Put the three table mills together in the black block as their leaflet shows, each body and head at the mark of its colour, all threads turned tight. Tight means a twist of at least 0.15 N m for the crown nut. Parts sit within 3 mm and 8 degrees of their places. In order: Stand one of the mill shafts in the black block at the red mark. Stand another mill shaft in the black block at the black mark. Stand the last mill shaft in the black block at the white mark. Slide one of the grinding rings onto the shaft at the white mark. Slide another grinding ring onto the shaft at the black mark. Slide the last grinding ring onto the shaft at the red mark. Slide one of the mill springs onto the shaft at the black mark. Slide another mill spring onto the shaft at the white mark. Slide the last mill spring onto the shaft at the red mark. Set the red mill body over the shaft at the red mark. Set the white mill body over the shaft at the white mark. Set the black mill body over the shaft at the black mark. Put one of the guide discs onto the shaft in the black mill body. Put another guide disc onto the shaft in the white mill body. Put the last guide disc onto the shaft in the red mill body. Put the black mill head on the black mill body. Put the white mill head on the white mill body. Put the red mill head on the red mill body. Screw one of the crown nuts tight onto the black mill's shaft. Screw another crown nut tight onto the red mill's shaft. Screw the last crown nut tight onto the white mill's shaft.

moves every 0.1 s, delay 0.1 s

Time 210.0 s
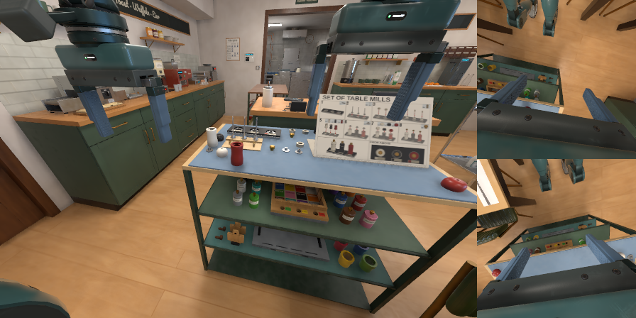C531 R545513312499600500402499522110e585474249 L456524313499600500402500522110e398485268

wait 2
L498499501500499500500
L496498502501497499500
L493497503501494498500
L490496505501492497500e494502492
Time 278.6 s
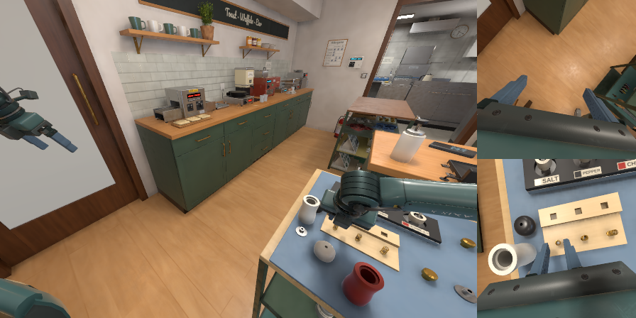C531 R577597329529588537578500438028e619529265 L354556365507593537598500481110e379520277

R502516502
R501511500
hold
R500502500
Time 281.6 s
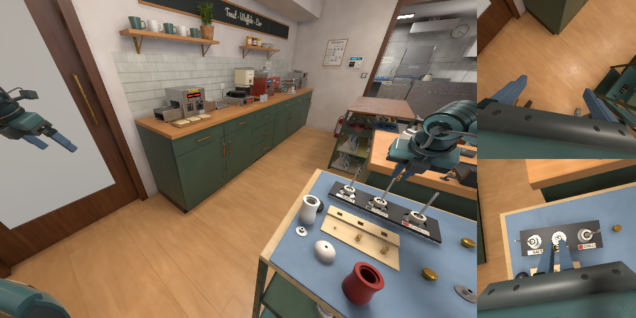C531 R622567345529588537579500438011e626522252 L354556365507593537598500481110e379520277

hold
R504501505
R507501509
R508502512500500501500
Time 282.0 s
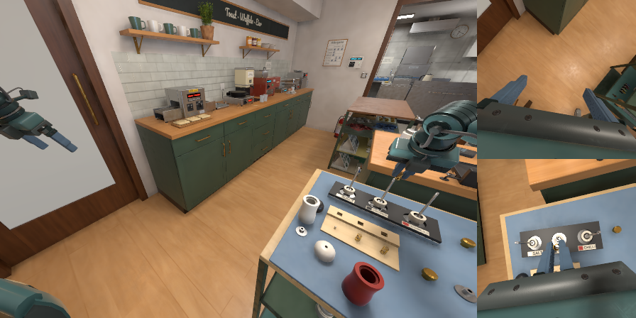C531 R624568346529588537578500438011e625522252 L354556365507593537598500481110e379520278

R508503511
R505504506
R501505502
R500505500
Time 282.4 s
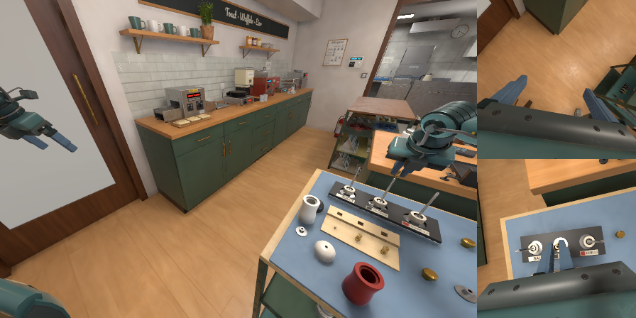C531 R626569350528588537578501438011e624523255 L354556365507593537598500481110e379520277

R500505500
R500504500
hold
R500500500
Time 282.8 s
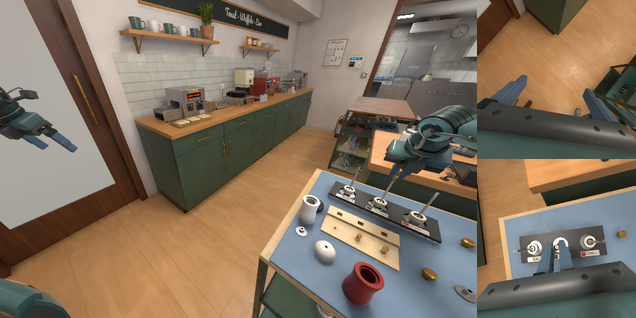C531 R626571350528588537578501438011e624524255 L354556365507593537598500481110e379520277

hold
R500501500
R500507500
R500515500
R500524500
R500529500
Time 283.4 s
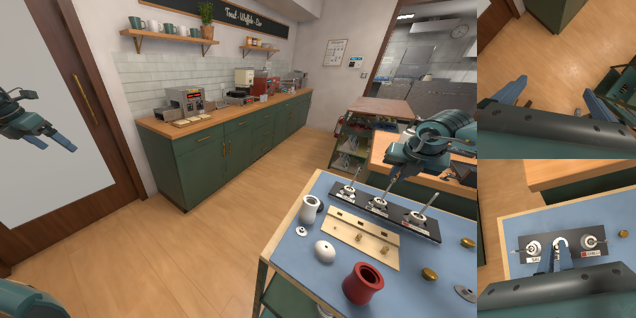C531 R626574350528588537578501438011e624525255 L354556365507593537598500481110e379520278

R500531500
R500531500
R500528500
R500524499
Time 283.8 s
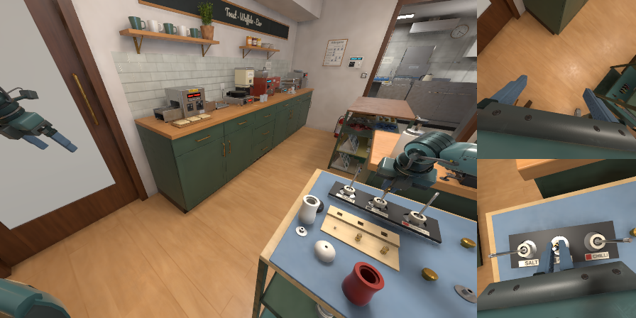C531 R626587350529588537578501438011e625530256 L354556365507593537598500481110e379520277

R500517500e500504500
R500511500e499501502
R500505500
hold
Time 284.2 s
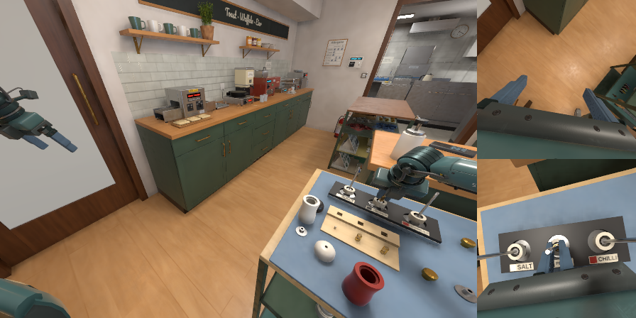C531 R626594350529588537578501438011e625532257 L354556365507593537598500481110e379520277

hold
hold
R500500500500500500514
hold
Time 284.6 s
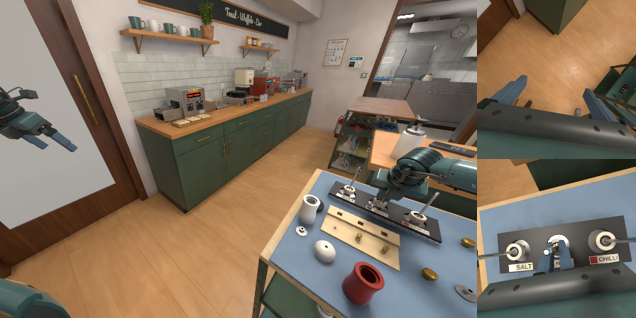C531 R626595350529588537578501438011e625532257 L354556365507593537598500481110e380520278

hold
hold
R499498499
R496492496
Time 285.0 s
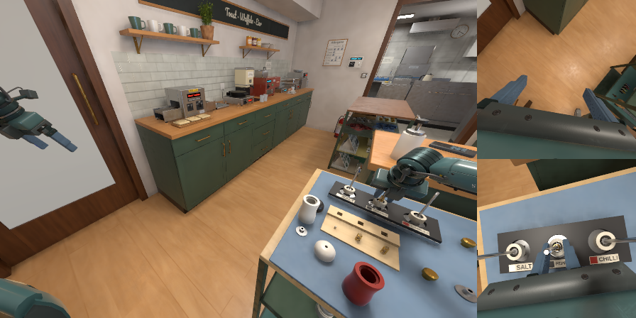C531 R626595350529588537578501438025e625532257 L354556365507593537598500481110e380520278

R491486491
R480486481
R470488473
R463494468
